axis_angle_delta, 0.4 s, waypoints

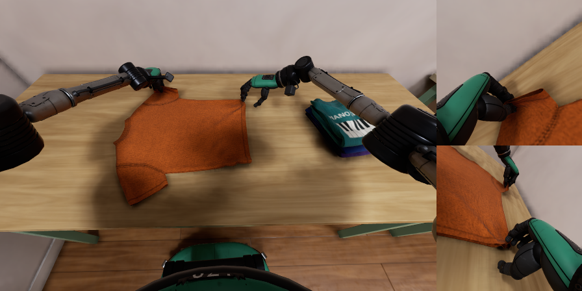R 677 -178 28, 12 23 -97, 45 86 26, 40, tips 15 19 124, 21 74 126, 4 74 125, -13 74 122, -28 77 109. L 780 200 30, 31 -1 -95, -95 2 -31, 0, tips 15 -41 125, 22 -52 126, 5 -50 125, -13 -47 121, -27 -49 109. Base. Camera 145 -6 461, 59 -5 -81, -7 -100 1

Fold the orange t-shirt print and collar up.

right position: 0.4 -0.4 1.8; rotation: -0.27 0.17 -0.95 8.6; gripper: 4.0; thumb: 0.0 0.0 0.0; index: 0.0 0.1 0.0; middle: 0.0 0.1 0.0; ring: 0.0 0.0 0.0; little: 0.0 0.0 0.0
left gripper: 0.1; thumb: 0.7 -4.5 -2.8; index: -0.4 2.9 -1.5; middle: -0.1 1.3 -0.7; ring: 0.0 0.0 0.0; little: 0.0 0.0 0.0
base: 0.0 0.0 0.0
